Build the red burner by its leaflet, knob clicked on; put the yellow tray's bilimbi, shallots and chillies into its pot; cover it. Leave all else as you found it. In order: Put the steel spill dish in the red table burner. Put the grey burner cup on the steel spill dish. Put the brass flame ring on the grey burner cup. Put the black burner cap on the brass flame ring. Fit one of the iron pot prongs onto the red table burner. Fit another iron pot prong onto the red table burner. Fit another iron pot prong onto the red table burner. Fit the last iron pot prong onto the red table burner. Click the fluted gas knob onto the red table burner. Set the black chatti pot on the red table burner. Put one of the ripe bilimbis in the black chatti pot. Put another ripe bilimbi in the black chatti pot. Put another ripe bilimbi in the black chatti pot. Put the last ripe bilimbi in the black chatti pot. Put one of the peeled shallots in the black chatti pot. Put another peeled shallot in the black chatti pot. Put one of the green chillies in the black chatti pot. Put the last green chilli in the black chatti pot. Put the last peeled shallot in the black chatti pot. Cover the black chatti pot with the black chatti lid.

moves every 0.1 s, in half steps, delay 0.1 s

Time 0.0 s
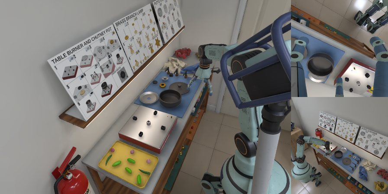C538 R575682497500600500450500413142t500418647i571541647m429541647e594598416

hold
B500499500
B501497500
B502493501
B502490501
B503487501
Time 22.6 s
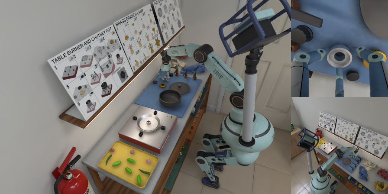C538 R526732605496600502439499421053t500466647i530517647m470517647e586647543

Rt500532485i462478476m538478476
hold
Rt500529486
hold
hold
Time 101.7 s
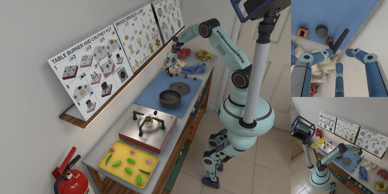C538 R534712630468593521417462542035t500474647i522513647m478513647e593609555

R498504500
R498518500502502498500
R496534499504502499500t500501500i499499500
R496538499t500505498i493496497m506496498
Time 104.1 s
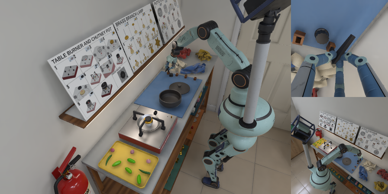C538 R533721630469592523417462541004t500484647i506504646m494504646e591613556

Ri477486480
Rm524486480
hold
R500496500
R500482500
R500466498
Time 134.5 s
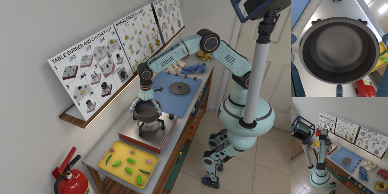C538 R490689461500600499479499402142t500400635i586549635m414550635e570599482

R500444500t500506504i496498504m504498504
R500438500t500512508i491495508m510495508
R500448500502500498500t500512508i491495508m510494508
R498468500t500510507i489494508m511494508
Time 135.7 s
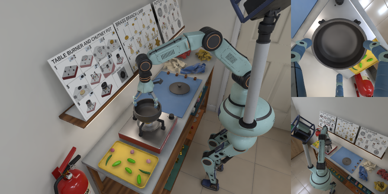C538 R490676461500600500479500402120t500426647i556533646m444532647e572596481

Rt500509500i489494500m510494500 B500516500
Rt500508500i489494500m510494500 B500520500
Rt500509500i489494500m510494500 B500524500
Rt500509500i490494500m510494500 B500527499
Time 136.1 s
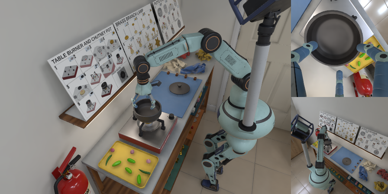C538 R486676455500600500479500402092t500439647i543525646m456525647e569596475

Rt500510500i490494500m510494500 B500530499
Rt500510500i490494500m511494500 B500531500
Rt500511500i496497500m505498500 B500533500
Rt500512500i496497500m505498500 B500536500
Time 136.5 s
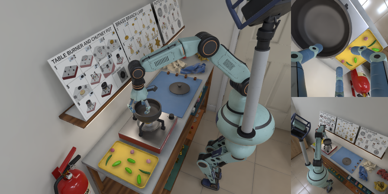C538 R481676445500600500478500402070t500449647i533519647m466519647e563596464

Rt500512500m503498500 B500537500
Ri499500500m501499500 B500537500
Rt500507498i488494496m512493496 B500538499
Rt500504500i499500500m501499500 B501537499
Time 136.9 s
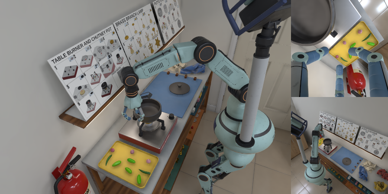C538 R474676431500600500478500402052t500463647i528516647m472516647e555596450

Rt500509498i490494497m510494497 B501537500
Rt500501501i505502502m495503502 B500537500
B500534500
B500532499
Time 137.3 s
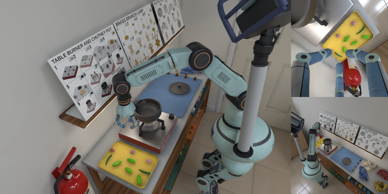C538 R465676415500600500478500402035t500472645i521512645m479512645e548596436

B500529499
Ri501501500 B500527500
B500524500
B500521500
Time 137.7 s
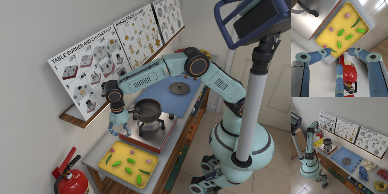C538 R459676404500600500478500402046t500469647i527515647m473516647e542596424

B500517500
B500513500
B500509500
hold
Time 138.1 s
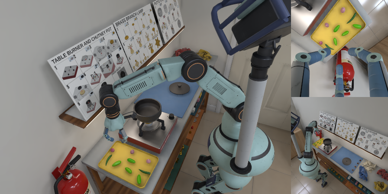C538 R456676397500600500478500402046t500469647i527515647m473516647e538596417

hold
hold
hold
hold
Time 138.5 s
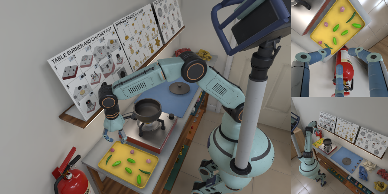C538 R455676396500600500478500402046t500469647i527515647m473516647e537596416

R501520496500506500500
R503542495500512500500
R506564491500518500500
R508582489500522500500
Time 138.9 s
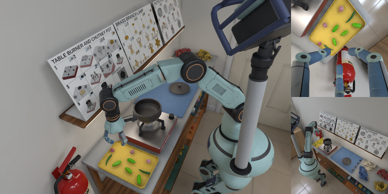C538 R455680395500600500474500404046t500469647i527515647m473516647e537597416

R509594487500524500500
R507592487500526502500
R509594486500528500500
R509592486500526500500
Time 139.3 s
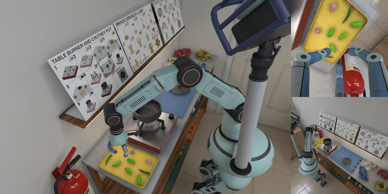C538 R457700393500600500457500410046t500469647i527515647m473516647e533601414

R507588487500524502500
R506576489500522502500
R506556493500516500500
R503534495500508500500
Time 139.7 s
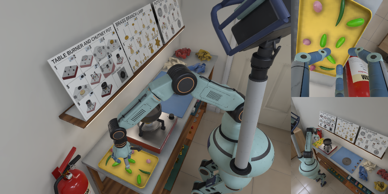C538 R458718390500600500441500420046t500469647i527515647m473516647e528608412

R502516498
hold
hold
hold
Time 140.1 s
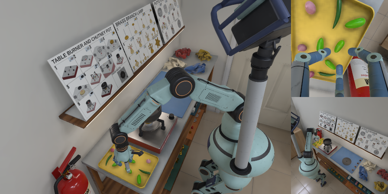C538 R459723389500600500438500422046t500469647i527515647m473516647e526611411

R501522496500504500500
R502544492500508500500
R501554494
R498552498
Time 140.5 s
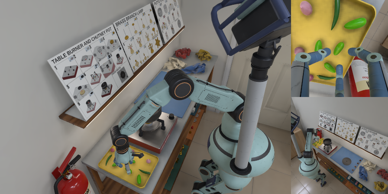C538 R459728389500600500435501424046t500469647i527515647m473516647e525613410

R500540500
R500526500
R500512500
hold
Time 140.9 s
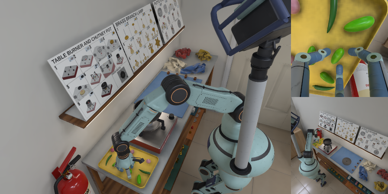C538 R459737388500600500435501424046t500469647i527515647m473516647e522618409

hold
Rt500506500i495497500m505497500
Rt500512500i490494500m510494500
Rt500512500
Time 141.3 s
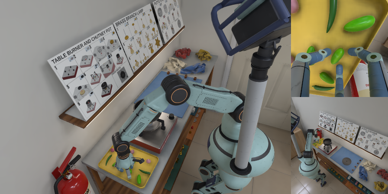C538 R459737388500600500435500424043t500472647i526514647m474515647e522618409

Rt500512500i489494500m511494500
Rt500505500i491495500m510494500
Rt500503498i495497498m504498498
Rt500507495i491494494m507495495
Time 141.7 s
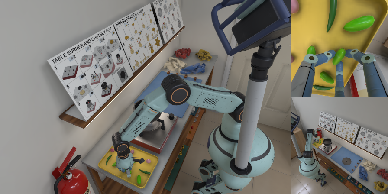C538 R459736388500600500435500424025t500480648i518511648m483510648e522618409

Rt500512493i487491491m509494492
Ri489491493m508494495
Rt500510496i492490495m505495497
Ri493489495m503495498
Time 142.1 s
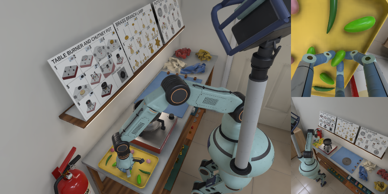C538 R459737388500600500435500424020t500481646i514511645m487509644e522619409

Rm503494498
hold
R500498500i493489495
R500476500
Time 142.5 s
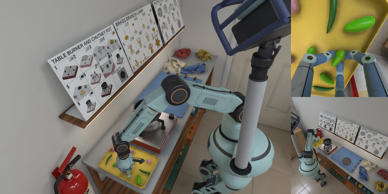C538 R459737388500600500435501424020t500481646i515510645m487509644e522619409

R502450502t500512495i494488495m502494498
R511428518
R519422539
R525418556t500512495m500494499
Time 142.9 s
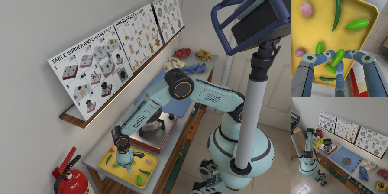C538 R461725391500600500435500424020t500480647i516509645m487509644e525612411

R530420565
R529422567
R530422565
R531422566
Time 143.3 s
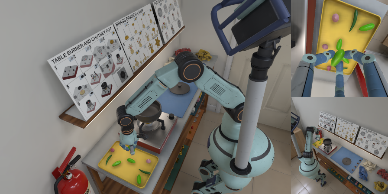C538 R467708405500600500435500424020t500480647i515509645m487508644e535598419

R531420568t500513494i494489495m499495499
R531422568
R529424567
R532428572
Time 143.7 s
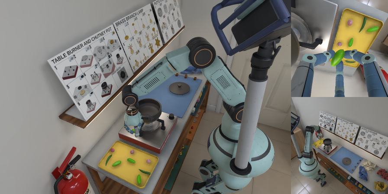C538 R474690420500600500435500424020t500480647i515509645m486508644e548587427

R535440579m498494500
R539460588
R544482595
R543494597
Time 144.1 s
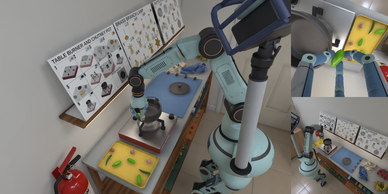C538 R482679438500600500435500424020t500480647i515509645m486508645e559580433

R544500595
R537520579
R529546559
R514568531
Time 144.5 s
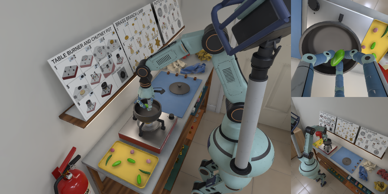C538 R490682457500600500435500424020t500480647i515509645m486508645e564578438

R502576509
R500568500500500500500t501513494i495490496m499494499
R500548500t501510495i495494497m500497499
R502526500t500503499i499497499m500499500
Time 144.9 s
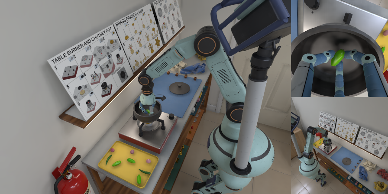C538 R491697459500600500435500424020t500480647i515509645m486508645e558581441

Rt500499500i501500500m499501500
Rt500497500i503501500m497501500
Rt500496500i504502500m495502500
hold
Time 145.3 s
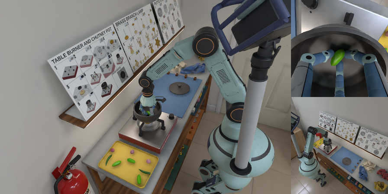C538 R491699459500600500435500424025t500477647i517510645m485509645e557582442

Rt500498500i502501500
Ri502501501m497502501
Ri502501501m497502501
Ri502501501m497502501
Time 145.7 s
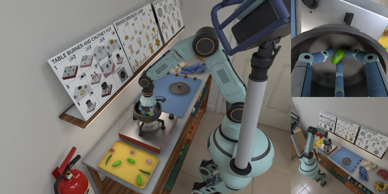C538 R491699459500600500435500424032t500474647i520512645m481511645e557582442

Ri502501501
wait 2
R498474500
R498448500i501500500
R500432498
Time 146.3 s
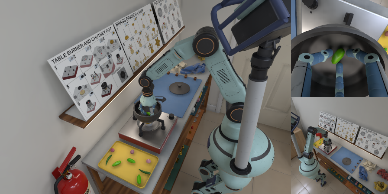C538 R491697459500600500435500424035t500474647i522513646m478513646e558582441

R497432495500498500500t500499500m499501501
R478438477500486500500
R461454453500472498500t500498499i502501500m498501500
R442474433500462498500t500498500m498501500
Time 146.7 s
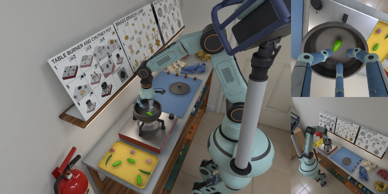C538 R489683457499600500438500421037t500474647i522513647m477513647e563578439

R433494421500454500500t500498500i503501500m497501500
R431508417500452500500i502501500m498501500
R433516419498452500500t500498500
R436536424498456502500t500499500
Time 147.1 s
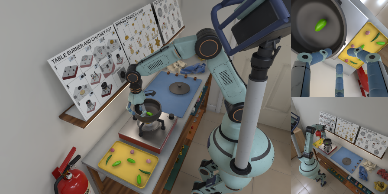C538 R476680441501600501467501406042t500472647i525514647m475514647e555582434

R443558431500460502500
R448570436500464502500
R447576438498464502500t500499500i501501500m499501500
R449576441498466502500
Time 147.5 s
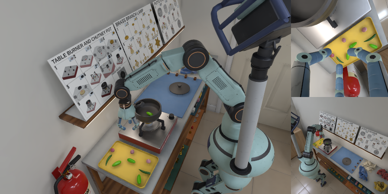C538 R463691425501600501498501400043t500470647i526514647m475515647e541592429

R449578441500466502500
R449578441500466502500
R451578441500464502500
R452576443500466502500
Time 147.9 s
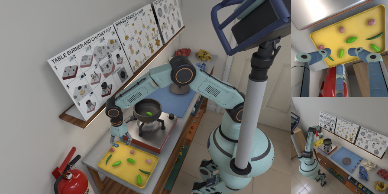C538 R452707411501600500524500403045t500470647i526515647m474515647e528606422

R456568448500470502500
R468548465500478502500
R482530478500488502500
R492514490
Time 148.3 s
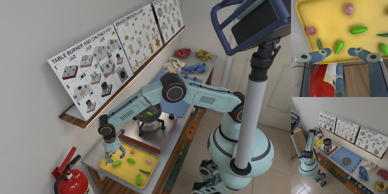C538 R443721400501600501546500411045t500470647i526515647m474515647e519621416

hold
hold
hold
hold
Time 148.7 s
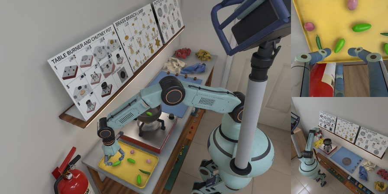C538 R442723399500600500547500412045t500470647i526515647m474515647e519623415

R504522501500498500500
R508544502
R508554502
R504552501
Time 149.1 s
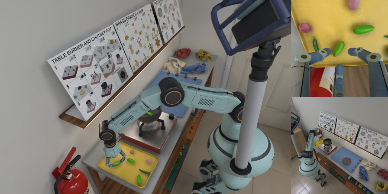C538 R443728399500600500548500412045t500470647i526515647m474515647e518625415

R502542500
R500528500
R500512500
Rm499500500
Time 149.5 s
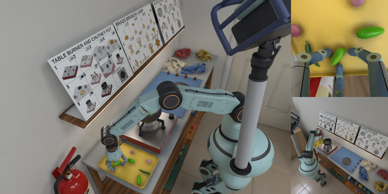C538 R443737399500600500548500412045t500470647i527515646m474515646e516630415

hold
R500504500500498500500t500506500i495497500m504497500
Rt500512500i490494500m509494500
Rt500512500m510494500
Rt500512500i489494500m510494500
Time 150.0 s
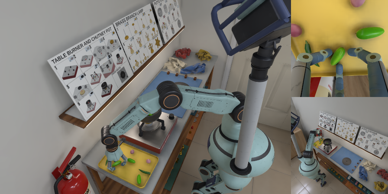C538 R443737399500600500549500413038t500475647i524514647m477513646e516629415

Rt500501500
R500506498t500505497i495496497m504498497
Rt500509495i491493494m507495495
Rt500513493i488492492m509494493
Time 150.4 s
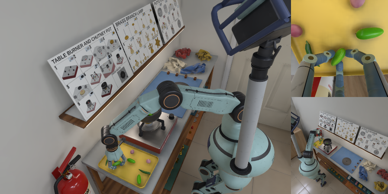C538 R443736399500600500549500413025t500479648i518511647m484510647e516629415

Rt500511495i489492494m508493495
hold
Ri492491495m504494497
Ri492490495
